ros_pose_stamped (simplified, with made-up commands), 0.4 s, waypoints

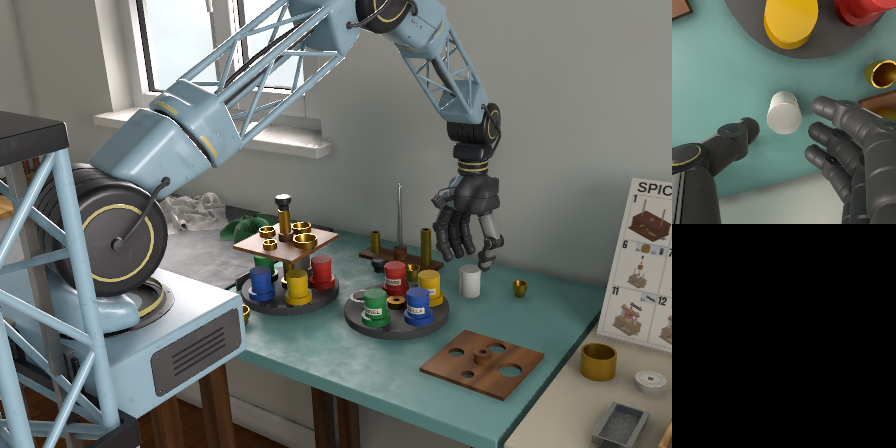R 857 -83 91, 0 1 -100, 37 93 1, 53, tips 0 -39 176, 30 37 178, 0 37 178, -30 36 178. Camera -401 -733 713, 73 58 -36, 61 -79 -5
pose: {position: {x: 0.8572, y: -0.0834, z: 0.0914}, orientation: {x: 0.186, y: 0.982, z: 0.004, w: 0.001}}
gripper: {position: 0.0527}
thumb: {thumb_x: 0.0000, thumb_y: -0.0389, thumb_z: 0.1762}
index: {index_x: 0.0303, index_y: 0.0366, index_z: 0.1778}
middle: {middle_x: 0.0000, middle_y: 0.0371, middle_z: 0.1782}
ring: {ring_x: -0.0303, ring_y: 0.0365, ring_z: 0.1777}

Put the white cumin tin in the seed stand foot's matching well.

pose: {position: {x: 0.8572, y: -0.0833, z: 0.0814}, orientation: {x: 0.506, y: 0.862, z: 0.000, w: -0.002}}
thumb: {thumb_x: 0.0000, thumb_y: -0.0398, thumb_z: 0.1761}
index: {index_x: 0.0303, index_y: 0.0367, index_z: 0.1778}
middle: {middle_x: 0.0000, middle_y: 0.0369, middle_z: 0.1782}
ring: {ring_x: -0.0303, ring_y: 0.0366, ring_z: 0.1777}
